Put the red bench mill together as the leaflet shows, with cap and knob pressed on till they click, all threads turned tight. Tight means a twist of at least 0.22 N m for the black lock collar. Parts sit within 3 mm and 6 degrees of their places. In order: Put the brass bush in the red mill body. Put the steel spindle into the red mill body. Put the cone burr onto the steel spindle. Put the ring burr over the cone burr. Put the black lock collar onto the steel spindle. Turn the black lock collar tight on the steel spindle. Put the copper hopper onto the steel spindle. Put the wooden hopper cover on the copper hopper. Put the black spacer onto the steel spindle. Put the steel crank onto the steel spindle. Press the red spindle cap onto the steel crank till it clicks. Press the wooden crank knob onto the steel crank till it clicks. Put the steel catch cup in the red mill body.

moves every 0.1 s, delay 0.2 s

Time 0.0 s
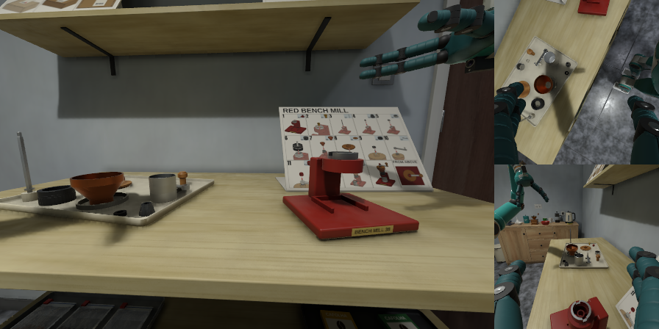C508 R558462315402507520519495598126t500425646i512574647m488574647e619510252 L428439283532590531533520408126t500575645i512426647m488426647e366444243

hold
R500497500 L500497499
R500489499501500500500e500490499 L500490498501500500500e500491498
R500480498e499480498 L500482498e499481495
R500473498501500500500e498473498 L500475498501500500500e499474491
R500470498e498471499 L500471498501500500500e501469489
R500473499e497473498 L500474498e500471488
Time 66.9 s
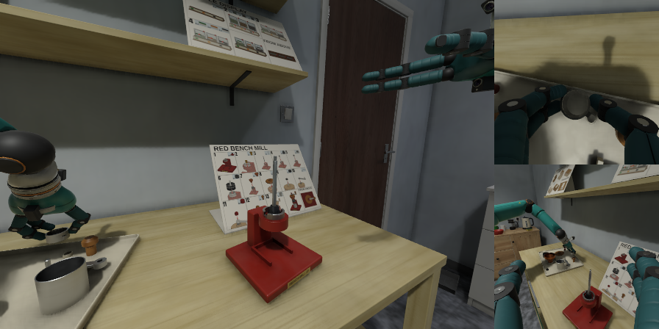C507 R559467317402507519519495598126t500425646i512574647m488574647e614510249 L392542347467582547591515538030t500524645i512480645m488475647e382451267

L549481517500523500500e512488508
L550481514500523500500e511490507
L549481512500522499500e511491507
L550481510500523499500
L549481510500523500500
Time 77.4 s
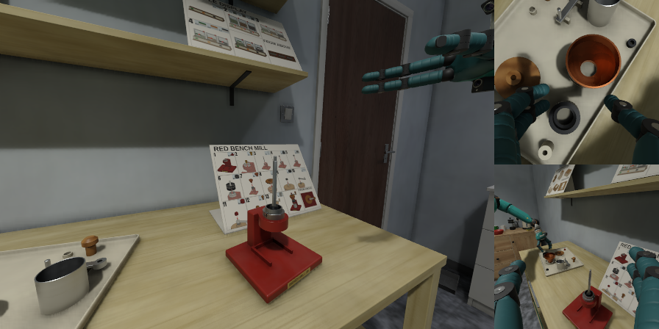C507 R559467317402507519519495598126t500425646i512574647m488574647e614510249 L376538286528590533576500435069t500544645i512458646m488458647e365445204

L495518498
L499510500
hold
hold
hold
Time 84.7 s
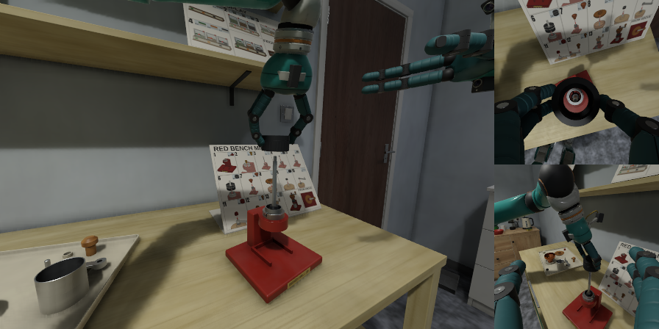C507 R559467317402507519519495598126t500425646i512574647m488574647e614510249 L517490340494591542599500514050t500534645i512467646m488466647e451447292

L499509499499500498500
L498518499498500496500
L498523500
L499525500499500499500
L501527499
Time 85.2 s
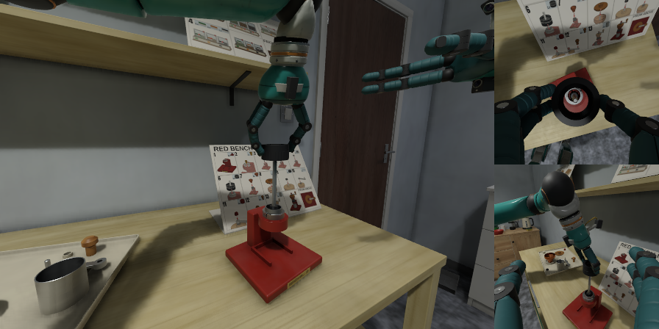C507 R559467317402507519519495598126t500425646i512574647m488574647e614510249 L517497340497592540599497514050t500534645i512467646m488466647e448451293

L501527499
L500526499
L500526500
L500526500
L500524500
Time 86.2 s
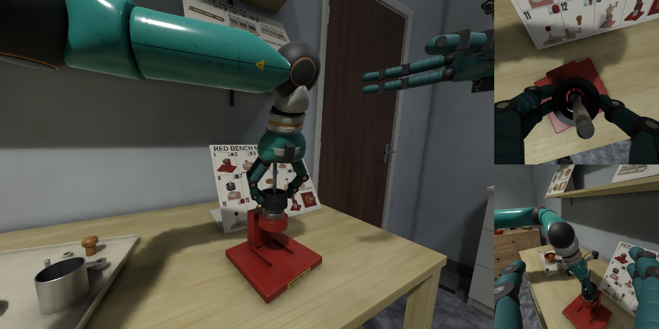C507 R559467317402507519519495598126t500425646i512574647m488574647e614510249 L517521339497592540599497514050t500534645i512467646m488466647e447463295

hold
L500501500
L500503500
L500504500
L500504500
L500505500
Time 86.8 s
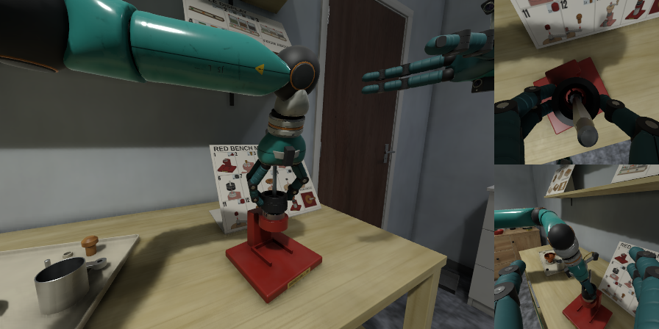C507 R559467317402507519519495598126t500425646i512574647m488574647e614510249 L517522339497592540599497514050t500534645i512467646m488466647e447464295

L500505500
L500505500
L500505500
L500504500
L500500500
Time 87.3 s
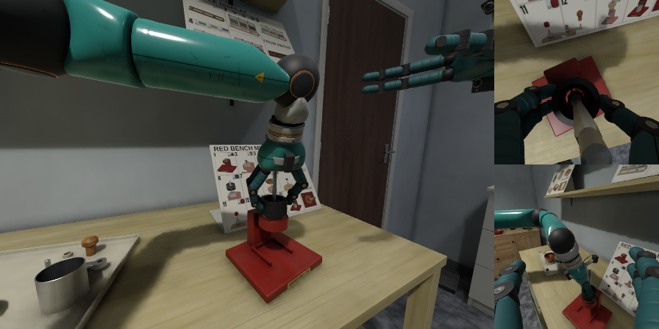C507 R559467317402507519519495598126t500425646i512574647m488574647e614510249 L517525339497592540599497514050t500534645i512467646m488466647e448465295

hold
hold
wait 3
L500500500500509499500
L500500500500519499500
L499500500500527499500
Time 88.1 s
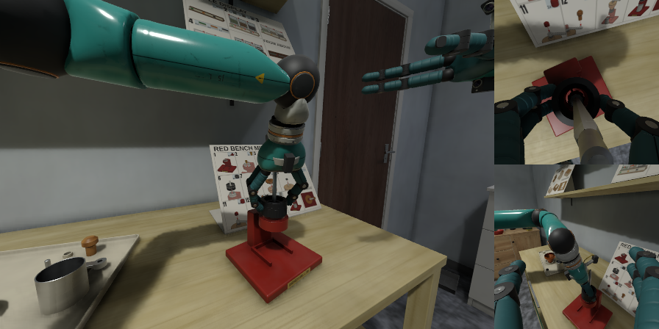C507 R559467317402507519519495598126t500425646i512574647m488574647e614510249 L517525339498592540599497513050t500534645i512467646m488466647e446465295

L499501500499534500500
L498501500499541500500
L498501500499546499500
L498501501499546499500
L499501501499545499500
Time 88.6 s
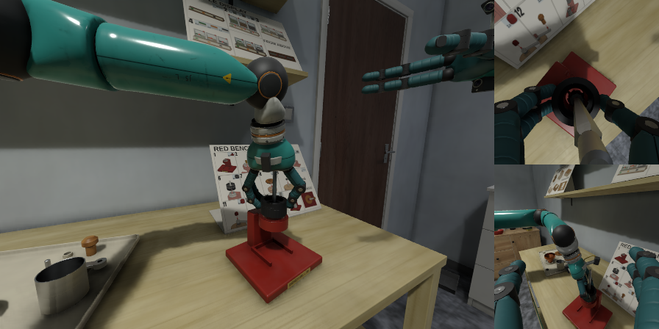C507 R559467317402507519519495598126t500425646i512574647m488574647e614510249 L517525339521592533588497452050t500534645i512467646m488466647e433467295

L499501501500544499500
L499501502500544499500
L500501502499544500500
L500501502499544500500
L500501502499540500500
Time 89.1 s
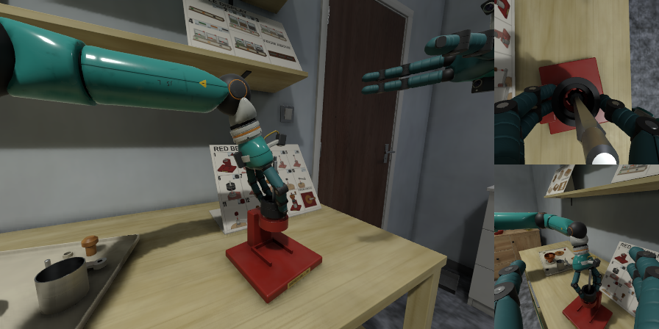C507 R559467317402507519519495598126t500425646i512574647m488574647e614510249 L516525340539592506522497403050t500534645i512468646m488466647e433473295

L500500501500530500500
L500500501500522500500
L500500501499518500500
L500500500500514500500
L500500500500507500500
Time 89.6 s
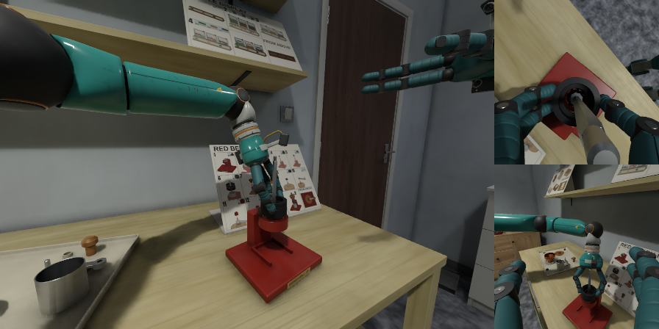C507 R559467317402507519519495598126t500425646i512574647m488574647e614510249 L516525340536592483464497407050t500534645i512468646m488467647e446474295

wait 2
Lt500484496i500511498m500512497
Lt500493499i500505499m500505499
Lt500501500i500499500m500499500
Lt500502500i500498500m500498500
Lt500503500i500497500m500497500
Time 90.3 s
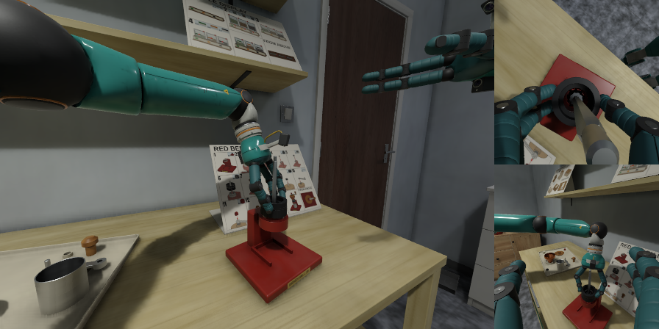C507 R559467317402507519519495598126t500425646i512574647m488574647e614510249 L516525340535592480455497411053t500536646i512466646m488465647e448474295

Lt500504500i500496500m500496500
Lt500506500i500493500m500494500
hold
Lt500503500m500497500
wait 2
L500501500500493500500
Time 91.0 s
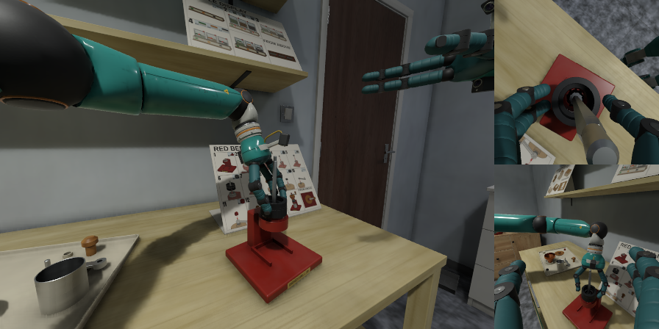C507 R559467317402507519519495598126t500425646i512574647m488574647e614510249 L516525340534592479455497411066t500542646i512459646m488459647e448474295

L500501499500484500500
L498501498501475500500
L498501498501467499500
L499500498501462499500
L500500497502458499500
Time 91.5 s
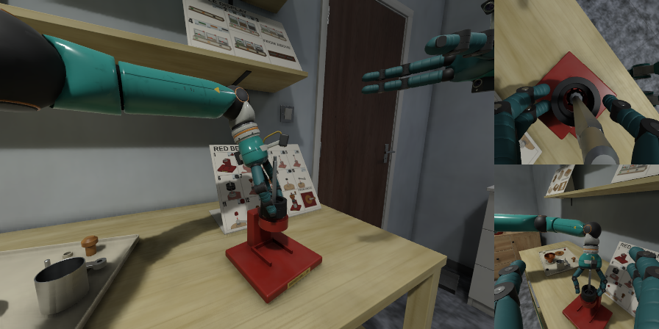C507 R559467317402507519519495598126t500425646i512574647m488574647e614510249 L516525340540592494489498401066t500542646i512459646m488459647e436474295

L501500497502457499500
L501500497501458499500
L502500498500457500500e503492501
L502501499500455500500
L503500499500453500500
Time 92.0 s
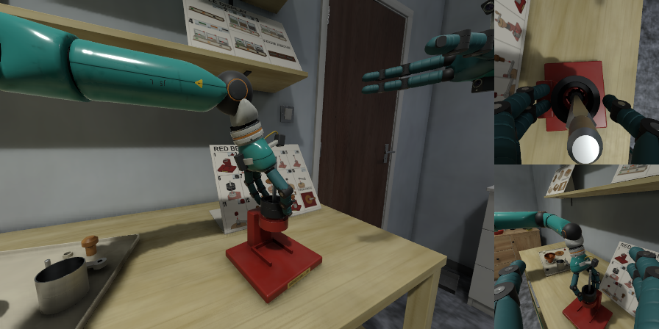C507 R559467317402507519519495598126t500425646i512574647m488574647e614510249 L516525339534591524557500418066t500542646i512459646m488459647e428469294

L503498499500451500500
L503500499500448500500
L504500500501445500500
L504500501501444500500
L503500502501448501500
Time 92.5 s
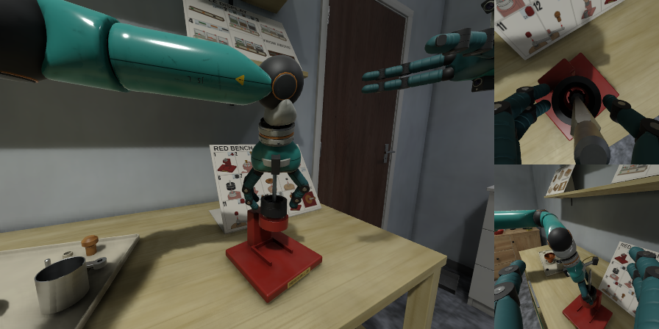C508 R557474316402507519518495598126t500425646i512574647m488574647e613516249 L515532338498591541600499508066t500542646i512459646m488459647e445473294

L502500502500454501500
L502499501501463500500
L501500501501474500500
L501500501500482500500
L500499501500485500500
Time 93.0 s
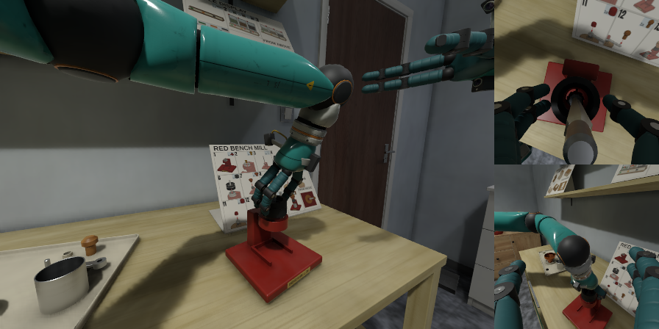C508 R557474316402507519518495598126t500425646i512574647m488574647e613516248 L516532339469591527565499576066t500542646i512459646m488459647e467475289

L500500501501489500500
L501500500501495500500
L500500500
L500500500500500500500
hold
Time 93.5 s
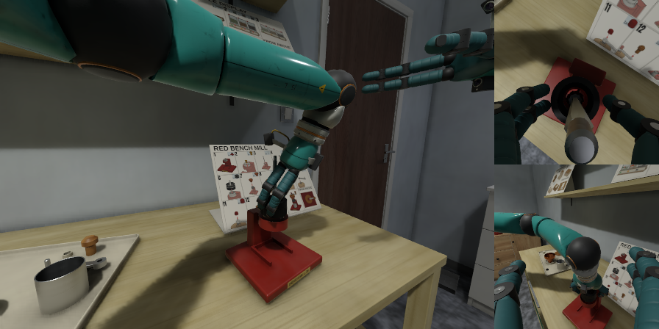C508 R557474316402507519518495598126t500425646i512574647m488574647e613516249 L516531339465591522551499586066t500542646i512459646m488459647e472475287

hold
Lt500492500i500508501m500508500
Lt500498500i500502501m500502500
Lt500492499i500506500m500506500
Lt500495500i500505500m500505500
hold
Lt500499500i500505500m500499500
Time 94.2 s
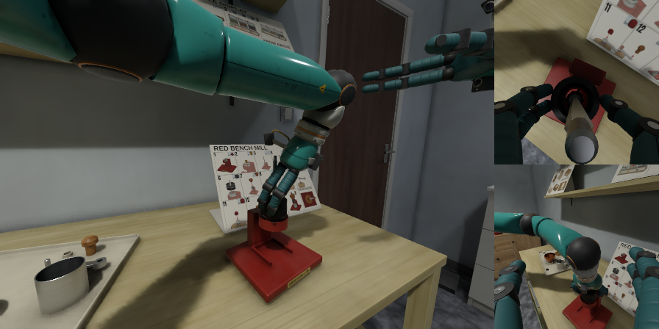C508 R557474316402507519518495598126t500425646i512574647m488574647e613516248 L516532339465591522551499586056t500537645i512463647m488463647e473475287

Lt500494499i500504499m500505499
Lt500487497i500509498m500510498
Lt500481495i500513497m500515497
hold
L500500500500504500500i500514497m500515497
L500500499500512500500
L499500499499521500500
L499500499499530500500
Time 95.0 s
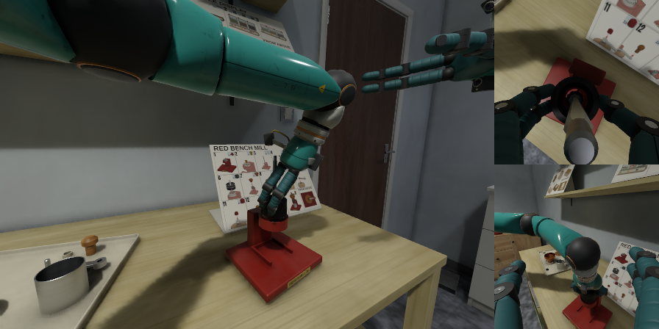C508 R557474316402507519518495598126t500425646i512574647m488574647e613516248 L516532339466591524555499583050t500533645i512466646m488465646e470475288

L498500498500538500500e462499510
L497500498500544500500
L497501499499548500500
L497501499499550500500
L496501500499551500500
